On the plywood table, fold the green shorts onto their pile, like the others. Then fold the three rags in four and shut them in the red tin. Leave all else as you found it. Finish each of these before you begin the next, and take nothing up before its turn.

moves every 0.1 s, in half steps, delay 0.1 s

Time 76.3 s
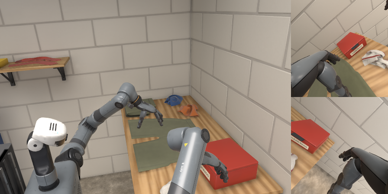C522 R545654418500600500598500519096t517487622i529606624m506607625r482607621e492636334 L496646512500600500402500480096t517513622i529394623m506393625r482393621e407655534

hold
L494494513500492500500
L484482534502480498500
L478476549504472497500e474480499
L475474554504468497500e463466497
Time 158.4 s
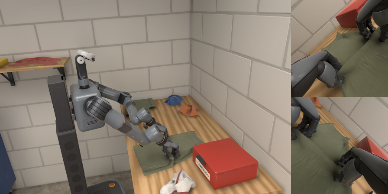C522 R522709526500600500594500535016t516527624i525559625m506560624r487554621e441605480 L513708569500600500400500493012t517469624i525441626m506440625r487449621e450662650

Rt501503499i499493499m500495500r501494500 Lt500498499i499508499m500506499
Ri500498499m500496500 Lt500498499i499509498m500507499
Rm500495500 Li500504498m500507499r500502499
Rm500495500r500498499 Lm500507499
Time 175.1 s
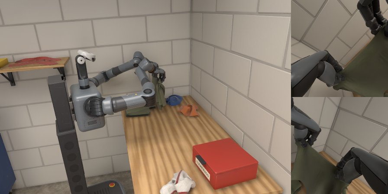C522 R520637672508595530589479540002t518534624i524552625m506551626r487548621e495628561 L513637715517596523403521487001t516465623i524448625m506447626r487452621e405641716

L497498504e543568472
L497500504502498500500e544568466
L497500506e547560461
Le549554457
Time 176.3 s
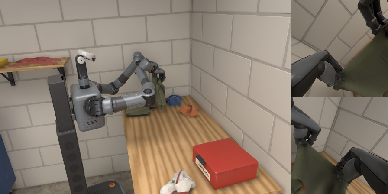C522 R520637672508595530589479540002t518534624i524552625m506551626r487548621e495628561 L513637715517596523403521487001t516465623i524448625m506447626r487452621e419660704

R502498532502502498500 L498500543502498498500
R502500542 L497502553
R500500542500502498500 L497502553504498497500
R501500538502504498500 L498502549504498497500
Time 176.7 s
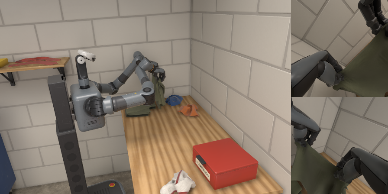C522 R520638680509595530589479539002t518534624i524552625m506551626r487548621e493627569 L513637723518596523403522486001t516465623i524448625m506447626r487452621e418659705

R503498538 L498500549504498497500
R503498538502502498500 L498500549
R499500538501502496500 L496502549502498498500
R494512527 L491512540504496497500
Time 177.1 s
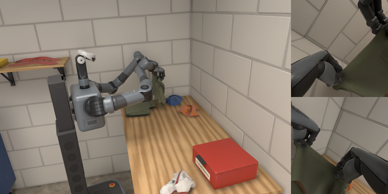C522 R520638689511594531590477537002t518534624i524552625m506551626r487548621e489626578 L514638732519595525404523486001t516465623i524448625m506447626r487452621e417658706

R488522514502502498500 L486520528504498497500
R484530502502502498500 L480528517501498496500
R482534498501500496500e507516489 L475534511501498496500
R481536496501500496500 L473540510
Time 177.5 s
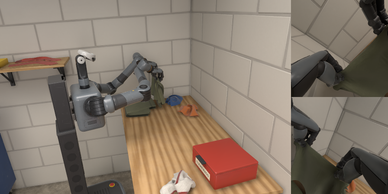C522 R517644693514594532590475536002t518534624i524552626m506551626r487548621e489629579 L511643736521594525405526485001t516465623i524448625m506447626r487452621e411663707

R481536496501500496500 L473538510504500497500
R475536495501500496500 L471536508503500496500
R473532494501500496500 L469534508501498494500
R471528494503500496500 L465532509501498494500
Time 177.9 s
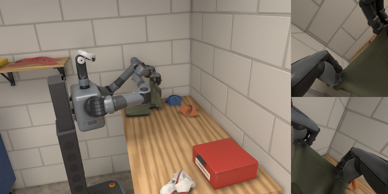C522 R512651693517593533589471536002t518534624i524553626m506551626r487548621e489633578 L506651737524593526405529486001t516465623i524448625m506447626r487452621e404671706

R469530494503502496500 L463530507503498496500
R469530494501502494500 L463530507503498496500
R471530494501500494500 L465530507501498494500
R469528492501500494500e501512494 L463530507501500494500
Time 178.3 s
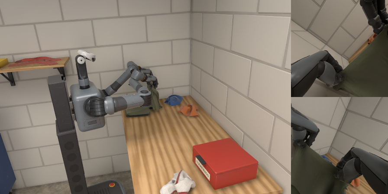C522 R505658693521592535587467535002t518534624i524553626m506551626r487548621e489637578 L499657737528592527407533485001t516465623i524448625m506447626r487452621e395678704

R467526492501500494500e500510498 L460528505503500494500
R464526491501500494500e500510498 L458528506503498494500
R464526491503500496500 L458526506503498494500
R467524492503500494500 L460524505503498496500
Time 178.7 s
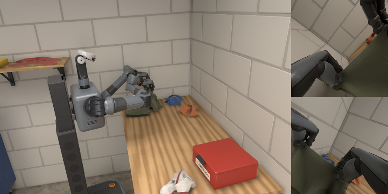C522 R498664693525590536586462535002t518534624i524553626m506551626r487548621e488640579 L492663736533590527409538485001t516465623i524448625m506447626r487452621e385684700

R469524492501500494500 L462524505503498496500
R481514492 L474516505
R493506493
hold
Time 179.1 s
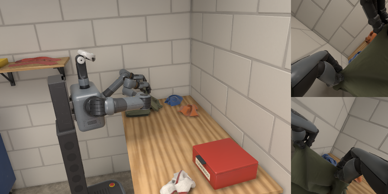C522 R492667693527589538584459535002t518534624i524553626m506551626r487548621e488642579 L486667736536589528410541486001t515465623i524448625m506447626r487452621e380688697

L497500508
hold
hold
hold
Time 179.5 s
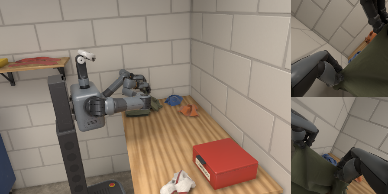C522 R492668692527589538585459535002t518534624i524553626m506551626r487548621e488642579 L486667736536589528410541486001t515465623i524448625m506447626r487452621e379688697

hold
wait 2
R487510494502502498500 L481510507502500498500
R473520492501502494500 L467520507501500494500
R464524491501500494500 L458526506503498494500
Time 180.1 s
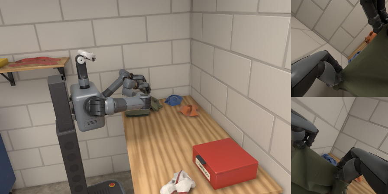C522 R490669692528588538584458534002t518534624i524553626m506551626r487548621e487643580 L484669736537589528410542486001t515465623i524448625m506447626r487452621e376690695

R464524491501500494500 L458526506503498494500
R464526491503500494500e493510509 L458526506503498494500
R464528491503500494500e493508509 L460526505503498494500
R466526490501500494500 L458528506503498494500
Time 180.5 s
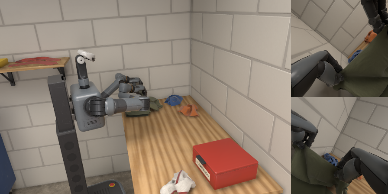C522 R482674692533586540582453533002t518534624i524553626m506551626r487548621e485646582 L476674735542586528413547486001t515465623i524448625m506447626r487452621e367694688

R466526490501502494500 L458526506503498494500
R464526491501502494500 L458526506503498496500
R464526491501500494500 L458528506503498496500
R465526493501500494500 L458528506503498494500
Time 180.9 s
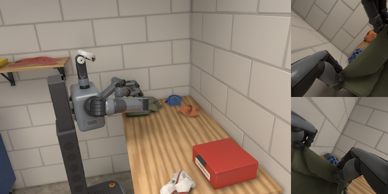C522 R475680691537584541580449532001t518534624i524553626m506551626r487548621e483649585 L469680735545584529415551487001t515465623i524448625m506447626r487452621e358696680

R466528490503500494500 L460528505503498494500
R468530490503500494500e489510510 L462530505503500494500e466506458
R470532490501500494500 L464534503503500494500
R470532490501500494500 L464534503503498494500
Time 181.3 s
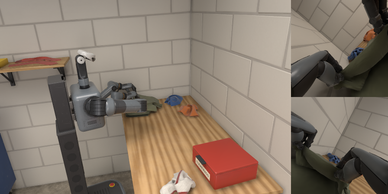C522 R467686690541581543577445531001t518534624i524553626m506551626r487548621e480652588 L461686734550581530418555487001t515465623i524448625m506447626r487452621e350698671

R468532490503502494500 L464532505503498494500
R468532490503502494500 L464532505503498494500
R470532490501500494500 L464534503503498494500
R470532490501500494500 L464534503501498494500
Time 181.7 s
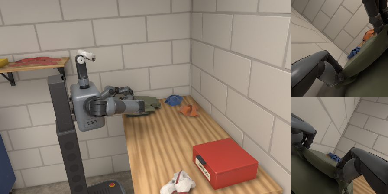C522 R461693690545578544575440530001t518534624i524553626m506551626r487548621e476656591 L455693733554578531421560487001t515465623i524448625m506447626r487452621e342697663

R468532488501500494500 L462532503501498496500
R468532490501500494500 L462532503503498496500
R472530490501500494500e480534501 L466530505503498494500
R481520492e485530496 L477522507
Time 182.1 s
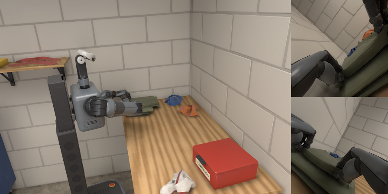C522 R455699689548575546571436529002t518534624i524553626m506552626r487549621e471661593 L448699732558575531424564488001t515465623i524448625m506447626r487452621e335693658

R491514493500500500500r501494497
hold
hold
L493510509
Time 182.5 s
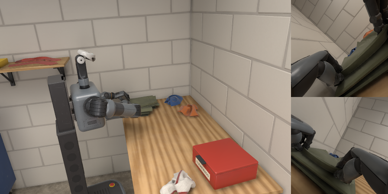C522 R453700688550573546570435528002t518534624i524553626m506553626r487549621e470663593 L447700732559574531425565488001t516464623i524448626m506447626r487452621e334692658

hold
R497510496 L493510509
R494510497 L489510508
R487510496e493518495 L485510506
R483510496e489526493 L480510505
R484510498e489524493 L480510505
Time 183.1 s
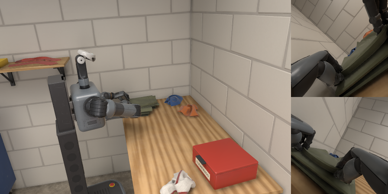C522 R452700688550573546570434528002t518534624i524553626m506553626r487549621e469665592 L446700731559574532425565488001t516464623i524447626m506447626r487452621e332692657

R482510498 L480510505
R482508498 L482510504
L487510506
hold
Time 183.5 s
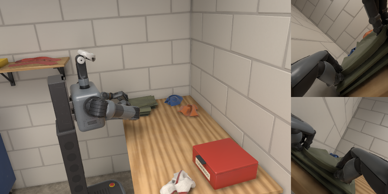C522 R450700688550573546570434528002t518534624i524553626m506553626r487549621e467667593 L443700731559574532425565488001t516464623i524447626m506447626r487452621e330690656

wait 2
Rt505542478 Lt507460479
R494510501t503537483i498478490m500487493r500498498 Lt506466484i498523489m500512493r500497500
Rt500515494i500496497m500502497r499511501 L491510507t503487495i500505497m500497498r499488501
R494508499t499491500i502516500m500517499r498522502 L491508505t501511500i502484500m500483498r498478501
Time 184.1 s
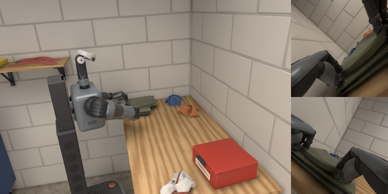C522 R449700688550573546570435528002t518534624i524553626m506553626r487550621e467667593 L443700731559574532425565488001t516464623i524447626m506446626r487451621e330690656

R494506499t498483500i502521499m500521499r498525501 Lt501518501i502479499m500477500r498477500
Rt499479500i502521498m500519499r498519499 L495504505502500502500t501522500i502479498m500481498
R498502500t499482500i501512499m500510499 Lt500522500m500491499r499492499
R498504500t499484500i500504500m500503500r500502499 L496506501t500521500i500496499m500499499
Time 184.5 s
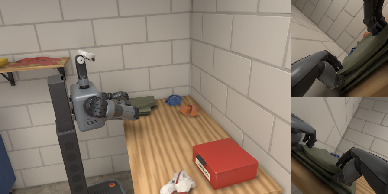C522 R448700688549574546571435528032t518526623i526575624m506575624r485575621e467667593 L442700731559574533425565488031t517472622i526425625m506424625r485427621e329689656

Rt499485500i500499500m500499500 Lt500519500i500501500m500502500
R500504500t498486500 Lt500508501
R500498498t500501500i500499500 L498500500t500495501
R498498498t500506501 Lt500491501
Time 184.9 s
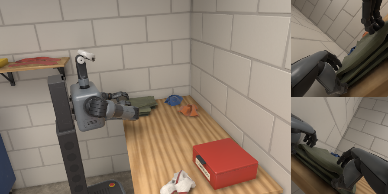C522 R448701688549574546571436529048t516511623i526575624m506575624r485576621e467667593 L441701732558575532424564488050t517491623i526424624m506425624r485425621e329689656

R496498501t500507501 L496498499
R496500501
Rt500502500 L496500501
hold
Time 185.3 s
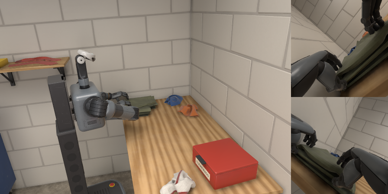C522 R447701688549574546571436529041t516518624i526575625m506575624r485576621e466668593 L441701731558574532424564488041t517482623i526424624m506425624r485425621e328688655

hold
hold
R493470493497500508500 L493472493497500508500
R486442486494500515500e516488496 L486446484496500517500
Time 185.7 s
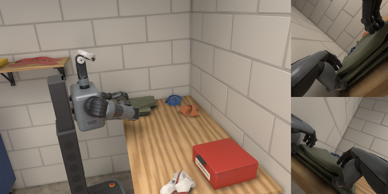C522 R446698687547576545572438529041t517518623i526575625m506575624r485576621e467667592 L440698731557576532423563488041t517482623i526424624m506425624r485425621e328688656

R493436479490500517500e524474497 L489438481496500519500
R503446477490500517500e528466496 L496444486494500519500e476462550
R513456480490502517500e531464492 L507454491494498519500e438394593
R520466481488502516500e529470490 L515468490494500519500e434350612
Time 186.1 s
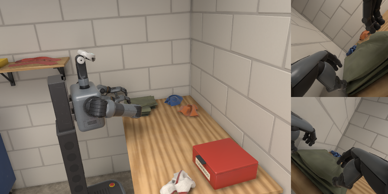C522 R446687682536584540580450533041t517518623i526575625m506575624r485576621e473661591 L438686728545584530415550485041t517482623i526424624m506425624r485425621e321677667

R522470481488502514500e526476484 L520472485492500517500e463352602
R525466476488502516500e526484480 L524466485492500519500e490356590
R531462474487502520500e525488476 L528462484493500521500e511366581
R533460473485502520500e529480476 L528460484491500521500e527392569
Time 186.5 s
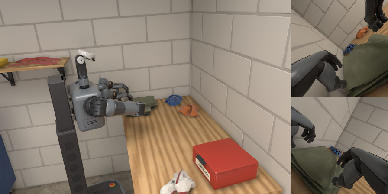C522 R451679677526592531586464536041t517518623i526575625m506575624r485576621e478657587 L442680725531591525408536483041t517482623i526424624m506425624r485425621e318646687

R533460473485502520500e529468478 L526462484491498521500e536438556
R531460474487502520500e529462478 L524462487493498523500e543472549
R531460474487502520500e527460478 L524460487493500523500e549486550
R531460474485500520500e525458478 L524460487491500523500e553486549
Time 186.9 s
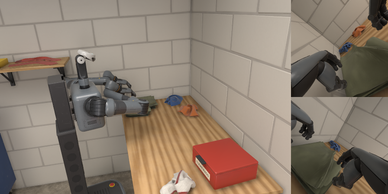C522 R458671671511597521591481537041t517518623i526575625m506575624r485576621e485649582 L447671722515597520404519480041t517482623i526424624m506425624r485425621e327637698

R531460476484500518500e523460477 L524460487491500523500e557482547
R531458476486502518500e521456477 L524458487493500523500e560468542
R525466476488502518500e517460478 L522464487495500521500e555464533
R514480486493500511500e510476487 L513480492e533478518
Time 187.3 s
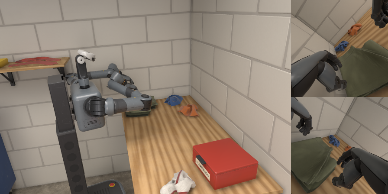C522 R463663665497599511593498538041t517518623i526575625m506575624r485576621e489641577 L452663719498599514402501480041t517482623i526424624m506425624r485425621e339631707

Le506492503
hold
hold
hold
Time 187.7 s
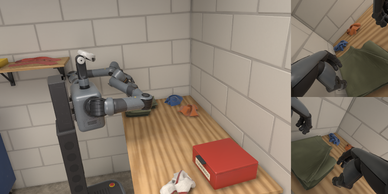C522 R464662665496599510593500538041t517518623i526575625m506575624r485576621e490640576 L452662719498599514402501479041t517482623i526424624m506425624r485425621e340630708

hold
R502500500
R502500500
hold
hold
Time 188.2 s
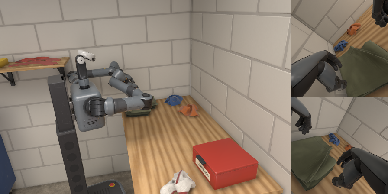C522 R464662665496599510593500538041t517518623i526575625m506575624r485576621e490640576 L452662719498599514402501479041t517482623i526424624m506425624r485425621e340630708

hold
Le504514503
Le505530505
Le511540509
R500502500498502500500 Le513552506
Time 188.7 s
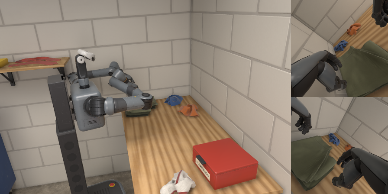C522 R464662665496599510593500538041t517518623i526575625m506575624r485576621e490640576 L452663719497599514402500479041t517482623i526424624m506425624r485425621e341636709

Le515554506
R500500500500500500500 Le521554505
R500500498 Le523558503
Le529558502
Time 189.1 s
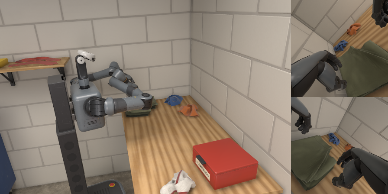C522 R464662665496599510593500537041t517518623i526575625m506575624r485576621e490640576 L452662719498599514402501479041t517482623i526424624m506425624r485425621e345648710

Le532562500
R504500497t500497500i500503500m500503500r500502500 L502500500t500499500i500501500m500502500r500502500e538558499
R534496483502500500500t500495500i500505500m500505500r500505500e516488468 L518498500498496500500t500498500m500501500r500503500e535530505
R568496467e527492434 L536500497498494498500t501486497i499507499m500504499
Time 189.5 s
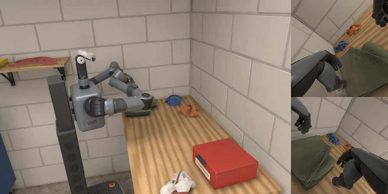C522 R467662664496599510593500537045t517516623i526578625m506578624r485577621e491639573 L454662719497599513402500478039t517482623i526425624m506426624r485427621e353659710

R589494456504500501500r500503500e528500420 L548500494497494496500t500497500i500503500m500502500
R591494456504500503500 L550498495497494496500t500489499i500505500m500504500
R589494458504500503500 L546498498497494496500t499505502i500499501m500500501
R587494458504500501500 L544500498497492496500
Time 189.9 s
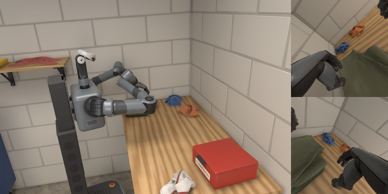C522 R486661654494599513593500537050t517514623i527580625m506580624r484580621e496640556 L464662718499599511404502474026t517473623i526430624m506429624r485428621e359653714

R589494456504500501500 L546500496497492494500
R589494454504500501500 L548498496497494494500
R575498442506500501500e498506422 L548500496497494496500
R559498426508500503500e491504404 L548500496497494496500
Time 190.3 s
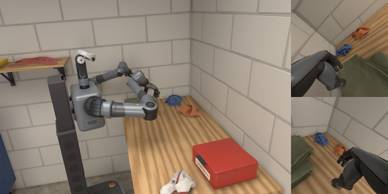C522 R504660644493598517593500538050t517513623i527580625m506580624r484580621e496642540 L474662717501600509405504469034t517479624i526428625m506428625r485428621e367649717

R547498415508500503500 L548500496497494496500
R542500410508500503500 L546498494497494494500
R542502410509500505500 L546498496497494494500
R543500412511500505500 L546500496497494496500
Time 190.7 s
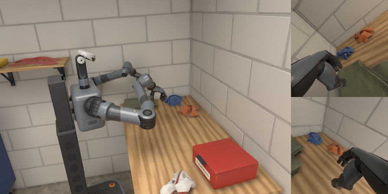C522 R513660625490597524593500538050t517513623i527580625m506580624r484580621e490644517 L484662716503600507407506464034t517479624i526428625m506428625r485428621e376649718

R542500410511500505500 L548500496497494496500
R542500410509500505500 L546500496497492496500
R542500410508500503500e440474413 L546500496497492496500
R542500410508502503500 L546500498497494496500
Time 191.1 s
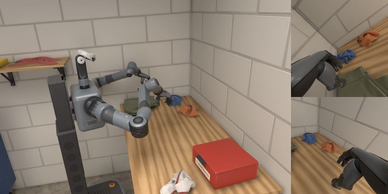C522 R522660605488594531593500538050t517513623i527580625m506580624r484580621e478641497 L495662715505600505409507459034t517479624i526428625m506428625r485428621e387650718

R542500410509502505500 L546500498497494494500
R542500410509500505500 L546500498497492494500
R538502408511500505500 L544508494499492496500
R534500407511500505500 L541516490502490498500
